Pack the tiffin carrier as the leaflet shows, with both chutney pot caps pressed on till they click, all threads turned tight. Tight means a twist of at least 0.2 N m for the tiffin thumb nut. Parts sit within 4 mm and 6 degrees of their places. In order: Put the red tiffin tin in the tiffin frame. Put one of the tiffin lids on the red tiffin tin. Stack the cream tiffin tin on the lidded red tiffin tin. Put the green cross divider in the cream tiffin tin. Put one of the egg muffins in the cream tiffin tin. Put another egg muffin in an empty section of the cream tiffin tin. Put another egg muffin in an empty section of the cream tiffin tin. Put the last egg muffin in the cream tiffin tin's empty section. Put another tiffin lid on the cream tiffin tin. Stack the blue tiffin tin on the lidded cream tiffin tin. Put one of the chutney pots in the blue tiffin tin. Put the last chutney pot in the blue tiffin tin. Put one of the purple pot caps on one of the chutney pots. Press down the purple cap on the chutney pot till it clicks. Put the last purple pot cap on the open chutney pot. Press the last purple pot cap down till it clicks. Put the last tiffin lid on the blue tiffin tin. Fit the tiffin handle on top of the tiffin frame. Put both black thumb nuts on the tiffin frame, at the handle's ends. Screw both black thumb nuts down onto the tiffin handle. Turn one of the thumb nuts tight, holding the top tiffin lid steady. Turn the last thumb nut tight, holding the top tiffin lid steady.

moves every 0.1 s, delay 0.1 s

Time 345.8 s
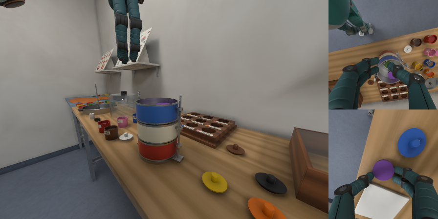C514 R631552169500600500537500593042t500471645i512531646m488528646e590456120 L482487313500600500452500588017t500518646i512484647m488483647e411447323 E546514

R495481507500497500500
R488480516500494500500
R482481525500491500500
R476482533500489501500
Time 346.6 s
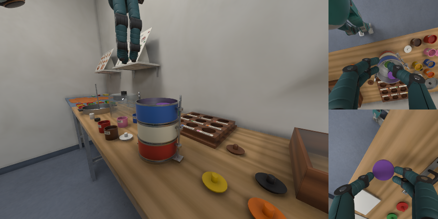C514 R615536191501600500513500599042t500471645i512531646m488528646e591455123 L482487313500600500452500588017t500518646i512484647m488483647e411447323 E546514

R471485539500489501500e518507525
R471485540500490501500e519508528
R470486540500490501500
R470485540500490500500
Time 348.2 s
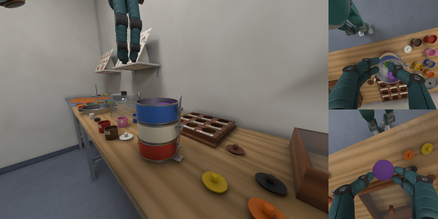C514 R563510261500600500454500589042t500471645i512531646m488528646e605460196 L482487313500600500452500588017t500518646i512484647m488483647e411447323 E546514

R471486539501491500500 L500500500
R471486539501490500500
R472486538500491500500
R475488533500492500500
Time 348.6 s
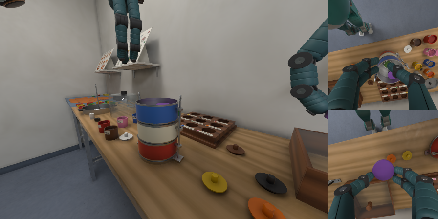C514 R550504278500600500441500581042t500471645i512531646m488528646e595458216 L482487313500600501452500588017t500518646i512484647m488483647e411447323 E546514

R480491527501493500500e477491524
R487494518501495500500
R492496511
R496498505501499500500
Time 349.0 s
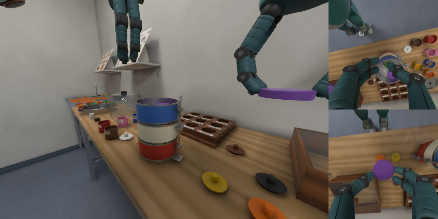C514 R542500288499600500434500575042t500471645i512531646m488528646e584454227 L482487313500600500452500588017t500518646i512484647m488483647e411447323 E546514

R499499502
hold
hold
hold
B499502500
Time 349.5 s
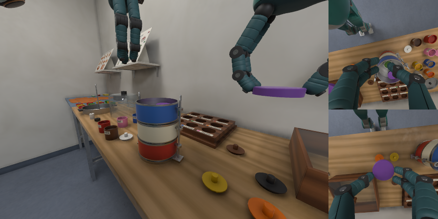C514 R541499289500600501434499575042t500471645i512531646m488528646e583454228 L482487313500600500452500588017t500518646i512484647m488483647e411447323 E546514

B498507500
B497512500
B496516500
B495520500
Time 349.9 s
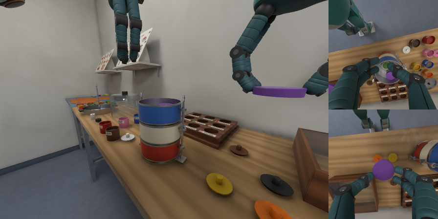C514 R541500289499600501434499575042t500471645i512531646m488528646e584454228 L482486313500600501452499588017t500518646i512484647m488483647e412447323 E546514

B493524500
B492528500
B492531500
B492533499
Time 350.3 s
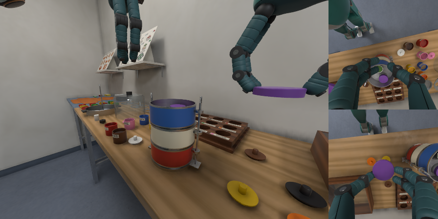C514 R541500289499600501434499575042t500471645i512531646m488528646e585454227 L482486313500600501452499588017t500518646i512484647m488483647e412447323 E546514

B491535499
B490536500
B490537500
B490537500
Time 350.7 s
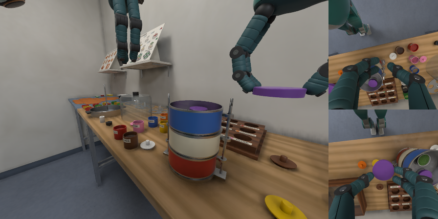C514 R541500289499600501434499575042t500471645i512531646m488528646e585454227 L482487313500600500452500588017t500518646i512484647m488483647e413447322 E546514

B490536500
B491535500
B491533500
B492530500
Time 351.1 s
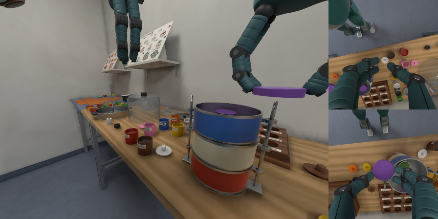C514 R541500289500600501434499575042t500471645i512531646m488528646e585454227 L482487313500600500452500588017t500518646i512484647m488483647e413447322 E546514

B493527500
B494524499
B494520499
B495516500
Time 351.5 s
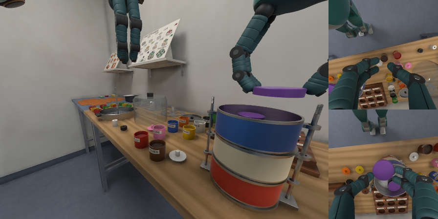C514 R541500289500600501434499575042t500471645i512531646m488528646e584454228 L482487313500600500452500588017t500518646i512484647m488483647e412447323 E546514

B497512500
B499507500
hold
hold
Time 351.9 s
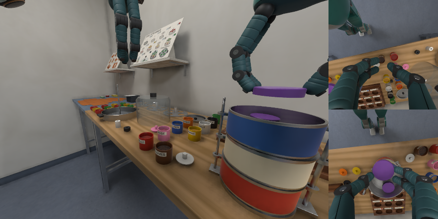C514 R541500289500600501434499575042t500471645i512531646m488528646e584454228 L482487313500600500452500588017t500518646i512484647m488483647e411447323 E546514

hold
hold
hold
hold
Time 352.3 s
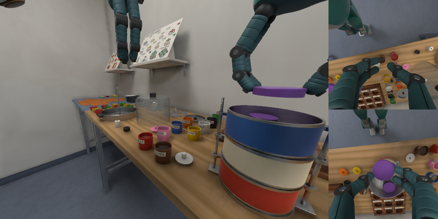C514 R541500289500600501434499575042t500471645i512531646m488528646e583454228 L482487313500600500452500588017t500518646i512484647m488483647e411447323 E546514

hold
R504504503
R508509507
R513514512
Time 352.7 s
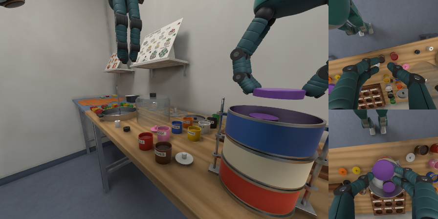C514 R543501290499600501434499575042t500471645i512531646m488528646e583454228 L482487313500600500452500588017t500518646i512484647m488483647e411447323 E546514

R516516515
R513514512
R509510508500500499500
R504505504
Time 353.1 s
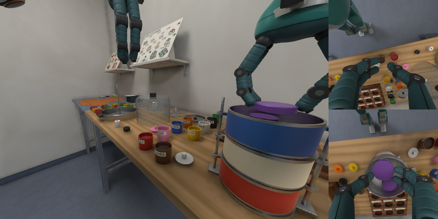C514 R548507295499600500434499575042t500471645i512531646m488528646e583458230 L482487313500600500452500588017t500518646i512484647m488483647e411447323 E546514

hold
hold
hold
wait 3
R500502501499500501500
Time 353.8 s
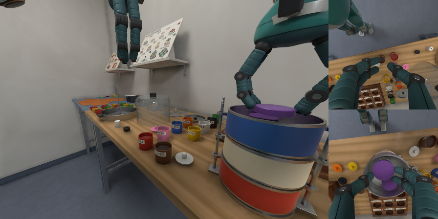C514 R549508296500600500434500575042t500471645i512531646m488528646e583459230 L482487313500600500452500588017t500518646i512484647m488483647e411447323 E546514

R500505502
R500509501499500501500
R500512501
R499511500
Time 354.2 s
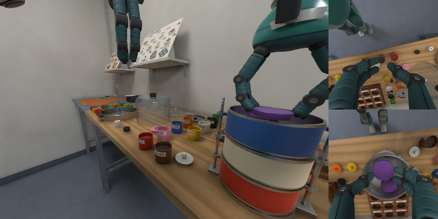C514 R549510297499600499434500575042t500471645i512531646m488528646e582461231 L482487313500600500452500588017t500518646i512484647m488483647e411447323 E546514

R499509500
R500506500
R500505500
R500503500
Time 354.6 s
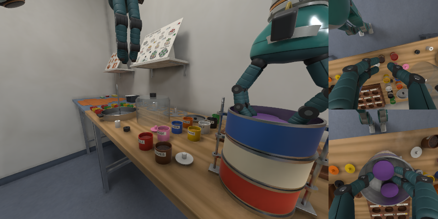C514 R549514297499600499434500575042t500471645i512531646m488528646e583463231 L482487313500600500452500588017t500518646i512484647m488483647e411447323 E546514

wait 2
Rt500502500i500497500
Rt500501500i500499500
Rt500499500i500501500m500501500
Rt500498500i500502500m500502500
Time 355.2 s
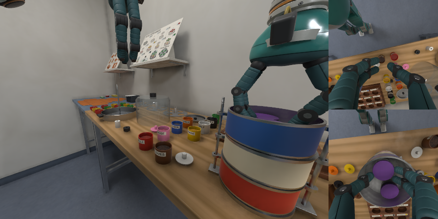C514 R549515297499600499434500575042t500470646i512532647m488528646e583463231 L482487313500600500452500588017t500518646i512484647m488483647e411447323 E546514

Rt500497500i500503500m500503500
Ri500502500m500503500
Rt500497500i500499500
Ri500499500m500502501
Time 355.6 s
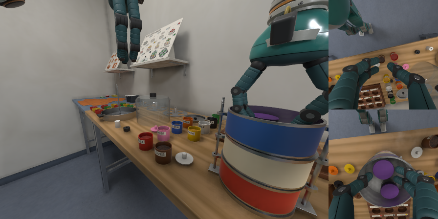C514 R549515297499600499434500575049t500467646i512534647m488531646e583463231 L482487313500600500452500588017t500518646i512484647m488483647e411447323 E546514

R500499500
R500496500
R500491500m500501500
R498486499
R496482498
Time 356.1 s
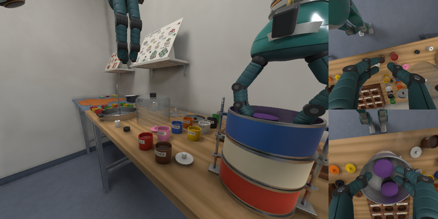C514 R549512297499600499434500575050t500466645i512534647m488533647e583462231 L482487313500600500452500588017t500518646i512484647m488483647e411447323 E546514

R495485497
R496490497
R497495498
hold
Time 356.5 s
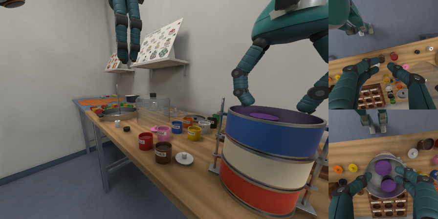C514 R547506295499600499434500575050t500466645i512534647m488533647e582459231 L482487313500600500452500588017t500518646i512484647m488483647e411447323 E546514

hold
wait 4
R500501500500500499500t500508500i500492500m500492500
R499503500501500499500t500512500i500488500m500488500
R499507500501500499500t500512500i500488500m500488500e501499499
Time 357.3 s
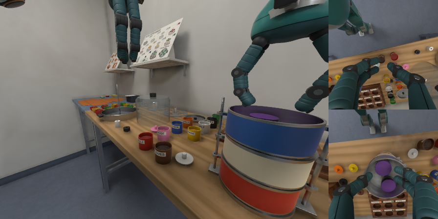C514 R547506295500600499434500575043t500470646i512530647m488529647e582459231 L482487313500600500452500588017t500518646i512484647m488483647e411447323 E546514

R500510500t500505500i500495500m500496500
R500510500t500508498i500494499m500494499
R500508500t500503500i500497500m500497500
R500504500t500503500i500495500m500495500
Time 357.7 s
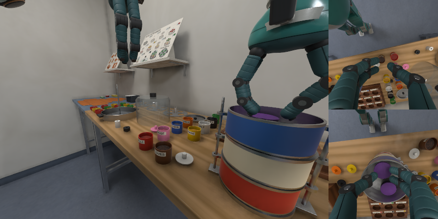C514 R547510295500600500434500575022t500481645i512520646m488520646e582460231 L482487313500600500452500588017t500518646i512484647m488483647e411447323 E546514

R500502500t500508497i500493498m500494498
R500504500t500501500i500498500m500498500
R500506500t500506499i500495499m500495499
R500506500t500496502i500502501m500502501
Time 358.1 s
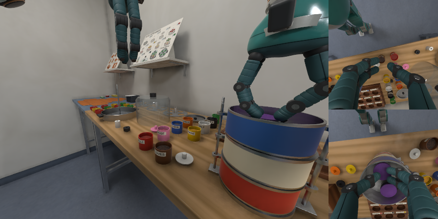C514 R547512295500600500434500575013t500485644i512515646m488516646e583461231 L482486313500600500452500588017t500518646i512484647m488483647e411447323 E546514

R500505500t500497501m500501501
R500505500i500502501
R500506500t500498501i500502501
R500508500m500502501
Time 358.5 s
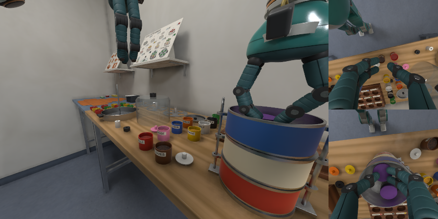C514 R547513296500600500434500575014t500484645i512515646m488515646e583462231 L482487313500600500452500588017t500518646i512484647m488483647e411447323 E546514

R501510500t500498501i500503501
R501511500m500503501
R500512500t500497501
Rt500497502i500504502
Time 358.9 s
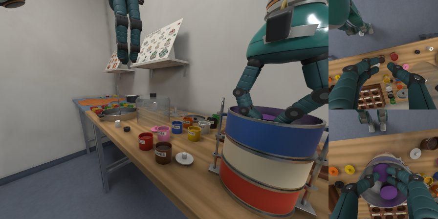C514 R547514296500600500434500575014t500484644i512515645m488515646e583462231 L482487313500600500452500588017t500518646i512484647m488483647e411447324 E546514

Rt500497502m500504502
Ri500503502m500503502
Rt500502500i500499500m500499500
Rt500505498i500497499m500497499
Rt500504499
R501510499i500498500
R500505500t500506499i500496500m500496500
R500499500t500507498i500495499m500495499
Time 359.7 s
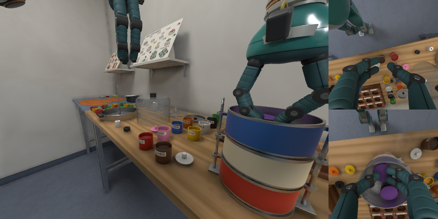C514 R547514296500600500434500575012t500485644i512514645m488513645e583462231 L482487313500600500452500588017t500518646i512484647m488483647e411447324 E546514

R500488500i500496499m500497499
R500476500t500494502i500506502m500506502
R500472500t500492503i500507502
R500477500
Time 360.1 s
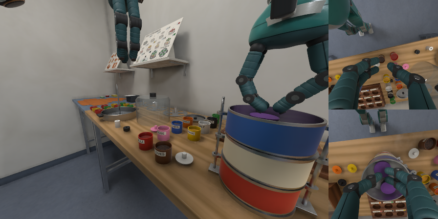C514 R546507295500600500434500575009t500487644i512513645m488513645e582460231 L482486313500600501452500588017t500518646i512484647m488483647e411447323 E546514

R500489500i500502501
hold
hold
R500497500 L500500500
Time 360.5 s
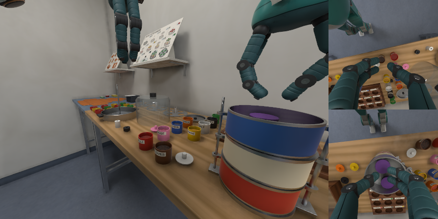C514 R547502295500600500434500575017t500483645i512517647m488516646e581457231 L482486313500600500452500588017t500518646i512484647m488483647e411447323 E546514

R500494500
R500494500 L500500500
R500495500
hold
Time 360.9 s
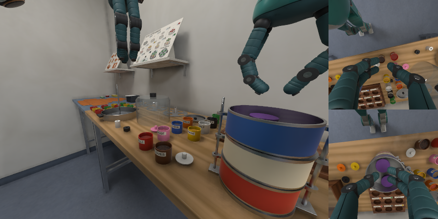C514 R546500295500600500434500575017t500483645i512517647m488516646e581455231 L482486313500600501452500588017t500518646i512484647m488483647e411447323 E546514

hold
hold
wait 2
B502499500
B510494500
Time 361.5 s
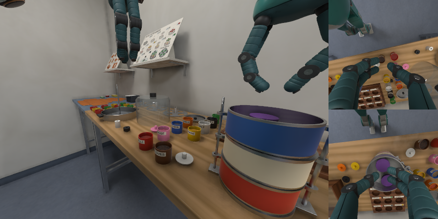C514 R546500295500600500434500575017t500483645i512517647m488516646e581455231 L482486313500600500452500588017t500518646i512484647m488483647e411447323 E546514

B520488500
B530482500
B539477501
B547473501
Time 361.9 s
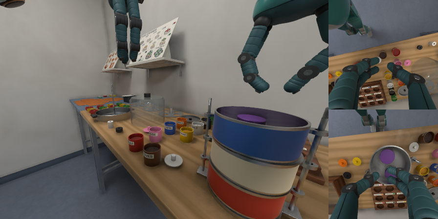C514 R546500295500600500434500575017t500483645i512517647m488516647e579455230 L482486313500600500452500588017t500518646i512484647m488483647e409447323 E546514

B552471501
B555469500
B555468500
B554468501
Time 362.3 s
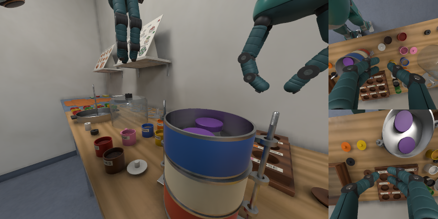C514 R546500295500600500434500575017t500483645i512517647m488516647e577455230 L482486313500600500452500588017t500518646i512484647m488483647e407447322 E546514

B551470501
B546474501
B539478500
B530482500
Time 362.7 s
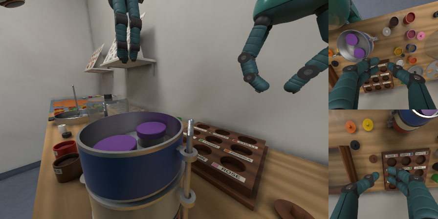C514 R546500295500600500434500575017t500483645i512517647m488516647e578455230 L482486313500600500452500588017t500518646i512484647m488483647e408447323 E546514

B521488500
B510494501
hold
hold
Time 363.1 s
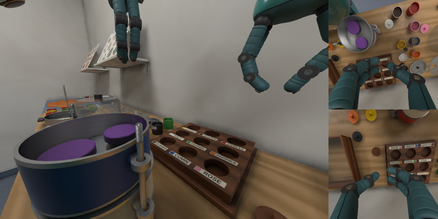C514 R546500295500600500434500575017t500483645i512517647m488516647e580455230 L482486313500600500452500588017t500518646i512484647m488483647e410447323 E546514

hold
hold
hold
hold
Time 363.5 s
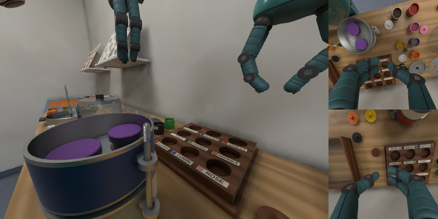C514 R546500295500600500434500575017t500483645i512517647m488516647e581455231 L482486313500600500452500588017t500518646i512484647m488483647e411447323 E546514

hold
hold
hold
R501500499 L500501501t500501500i500499500m500499500
